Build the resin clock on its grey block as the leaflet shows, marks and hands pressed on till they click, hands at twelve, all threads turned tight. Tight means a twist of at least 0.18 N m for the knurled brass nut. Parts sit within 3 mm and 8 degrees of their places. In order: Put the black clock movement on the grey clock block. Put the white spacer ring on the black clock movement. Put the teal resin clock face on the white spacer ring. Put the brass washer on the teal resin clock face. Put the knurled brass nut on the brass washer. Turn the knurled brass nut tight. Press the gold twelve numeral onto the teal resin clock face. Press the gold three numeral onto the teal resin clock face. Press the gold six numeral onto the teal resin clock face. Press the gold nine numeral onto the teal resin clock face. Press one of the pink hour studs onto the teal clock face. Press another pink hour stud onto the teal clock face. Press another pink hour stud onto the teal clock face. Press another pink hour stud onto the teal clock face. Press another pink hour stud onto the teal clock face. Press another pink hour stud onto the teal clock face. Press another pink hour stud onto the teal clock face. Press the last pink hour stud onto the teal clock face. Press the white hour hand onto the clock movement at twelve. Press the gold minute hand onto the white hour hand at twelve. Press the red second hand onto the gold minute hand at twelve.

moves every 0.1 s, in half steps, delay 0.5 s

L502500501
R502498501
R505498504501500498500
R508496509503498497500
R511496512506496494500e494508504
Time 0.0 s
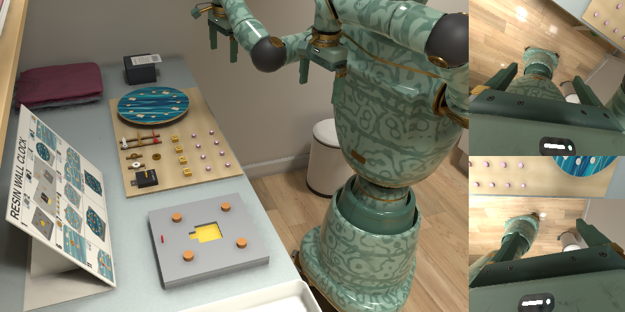C538 R489647575499600501447499585110e520621516 L551635492499600500447499585110e594577433

R513494517509494492500e492514506 L500498500
R519492521510494489500e489514509
R524488524511494485500e489514509
R529484528514492483500e489516509
R532480531515490480500e486520512
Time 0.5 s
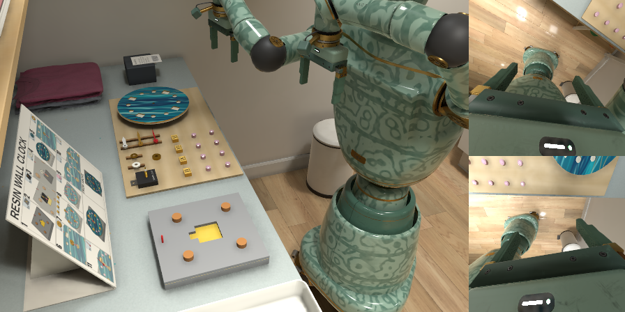C538 R490647576501600502447499585110e520621516 L551635492499600500447499585110e594577433

R534476532516490476500e486522512
R538472531517492472500e484526516
R545466529518492470500e484532516
R546458525519492466500e483534520
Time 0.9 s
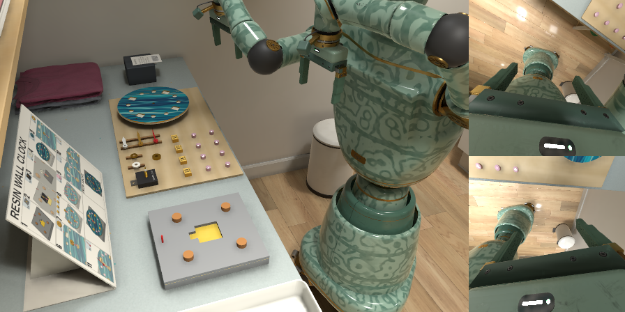C538 R495645581511599511442497581110e517625518 L550635492499600500447499585110e594577433

R548450522519496462500e480534523
R541440517524500466500e478536529
R511432512534504486500e479534531
R472426510548508515500e479522533
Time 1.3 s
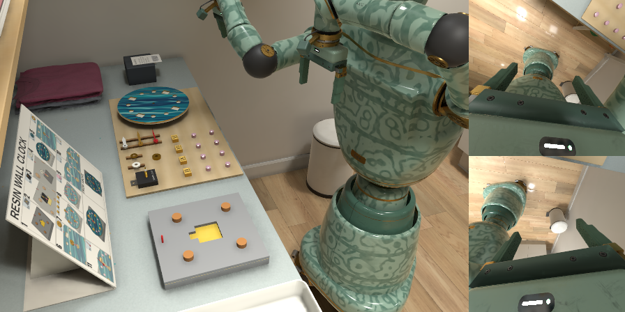C538 R501640587525594522437499578110e515628520 L550635492499600500447499585110e594577433

R443426507557510539500e482514530
R431424499560508549500e482512530
R428420487561504551500e481512532
R428418475561500551500e483514534
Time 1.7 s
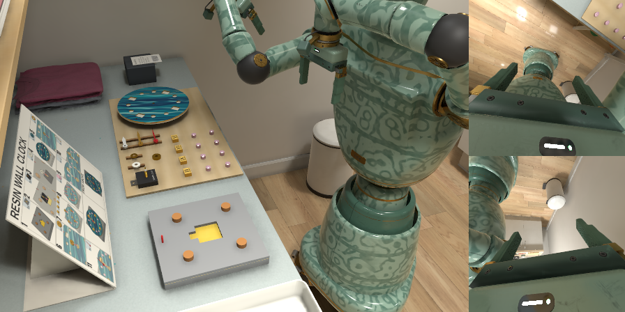C538 R511627592548578540435501576110e509637527 L550635492499600500447499585110e594577433

R426422462561498553500e485514535
R425430451559496551500e485514535
R422440437560492549500e483516539
R420456428559488546500e485518539
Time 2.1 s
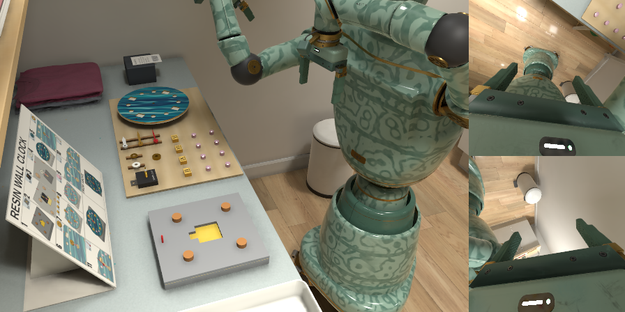C538 R501613592534568565444459572110e506639532 L551635492499600500447499585110e594577433

R425472425557486544500e486520544
R442478431562494543500e485518552
R468480442567506547500e484514562
R489482456580520538500e482516581
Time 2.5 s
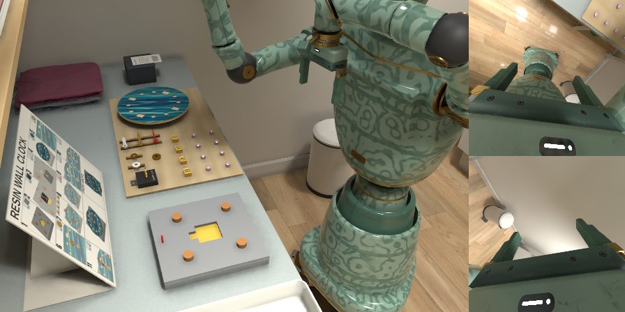C538 R483594582510535593472411537110e502643541 L551635492499600500447499585110e594577433

R502480473596546510500e484520608
R500486475604574483500e490520629
R483506461610590472500e501516639
R477528429605604473500e510502631
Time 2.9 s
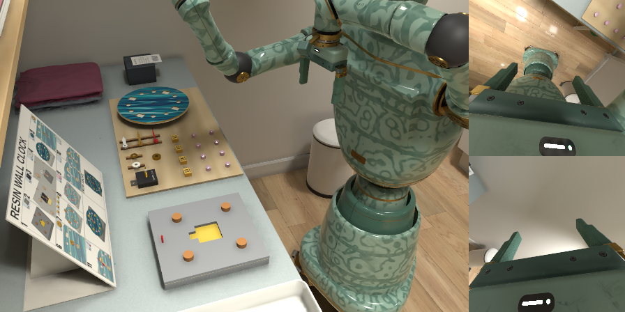C538 R469588566502490600502401490110e499646552 L551635492499600500447499585110e594577433

R513528395573614496500e507484584
R558518380531606527500e498474531
R577518378507596551500e496470505
R579530387496588564500e494468498
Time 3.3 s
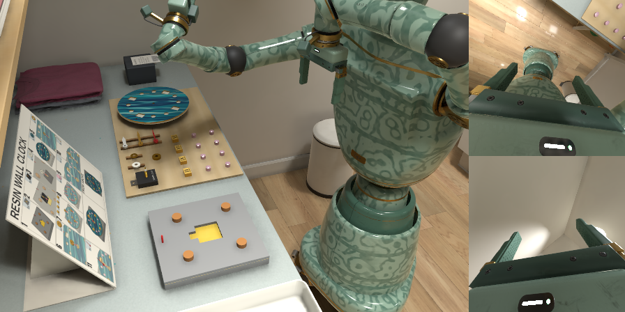C538 R468586558534427560484433427110e497650578 L550635492499600500447499585110e594577433

R570546399489580574500e494468498
R561558408482572582500e494468498
R547568419476562587500e494470498
R536576428472552594500e496468499
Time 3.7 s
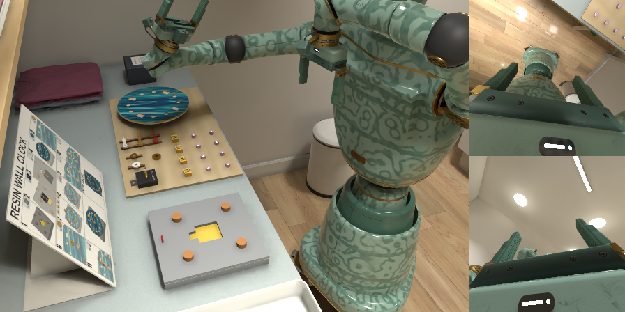C538 R473593535556418488428460444110e497646588 L550635492499600500447499585110e594577433

R523582440471540598500e498468499
R512584451470530600500e498470499
R498584461468520601500e499470502
R486584470468510605500e499470502
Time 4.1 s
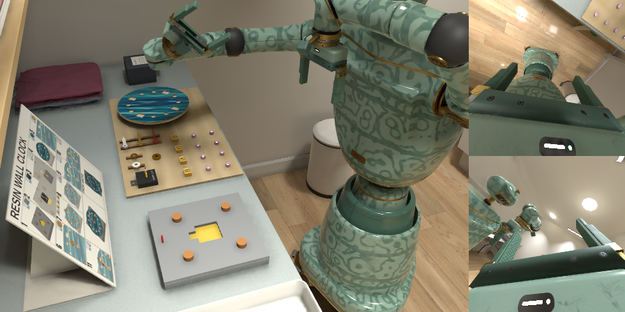C538 R486603516575448459439422486110e497641587 L550635492499600500447499585110e594577433

R475578481471500602500e501474503
R466572489474492601500e501474503
R458566495477484598500e503474503
R451558503483478593500e500476500
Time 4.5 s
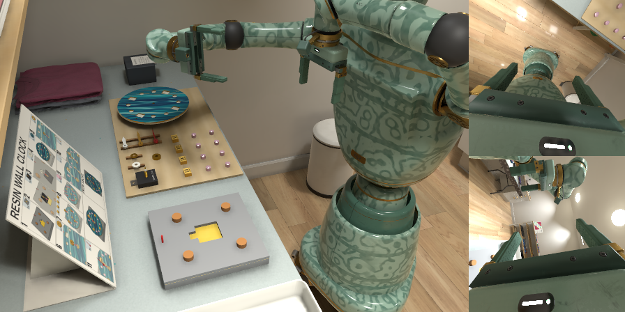C538 R491621503580495440506402517110e496635587 L550635492499600500447499585110e594577433

R447550508486472590500e500476500
R444542511489468587500e501478503
R443534515495466582500e503478503
R443526521501466576500
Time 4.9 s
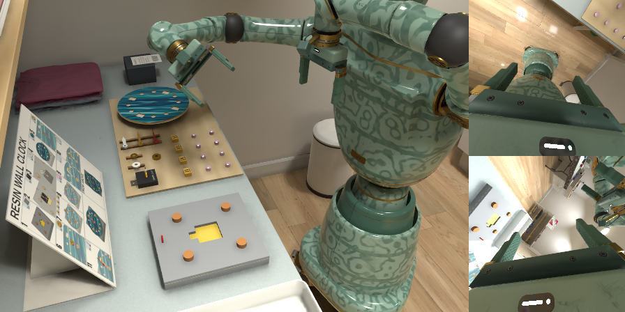C538 R484641499563544436576448539110e496628587 L550635492499600500447499585110e594577433

R443518534510466566500
R447512552525470552500
R457500568535482534500
R470490574538494520500
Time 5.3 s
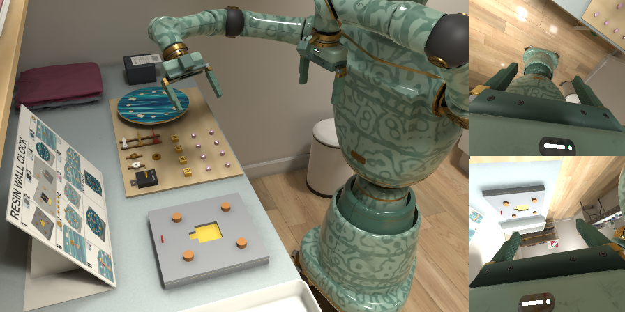C538 R472652501537572442579508560110e496624588 L550635492499600500447499585110e594577433

R476482574536500514500
R480480569531504508500
R484478564527506507500e513460500
R488476557525506506500
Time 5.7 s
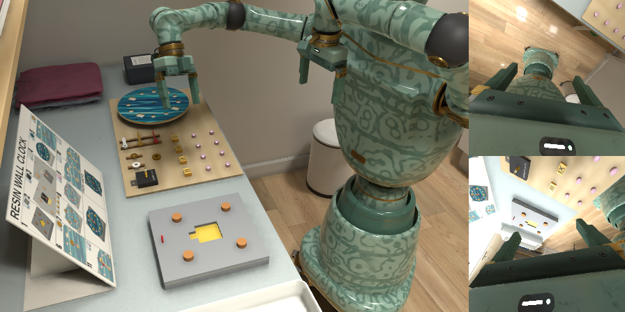C538 R459655510513590459552529580110e497617588 L550635492499600500447499585110e594577433

R492476550522506505500
R495480542516506501500
R495484534513506500500
R496486526510504501500
